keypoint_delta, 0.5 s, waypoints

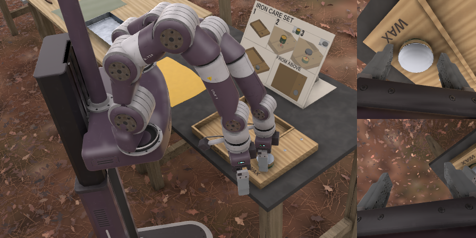R 41 965 860, 1 100 0, -8 0 100, 94. L 139 1121 1071, 1 100 0, 27 0 96, 79. Base. Camera 1993, -9 64 76, 99 14 0

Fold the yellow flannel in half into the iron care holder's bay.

R550530540485500519515500481 L480450500494500479506500521 B500500500
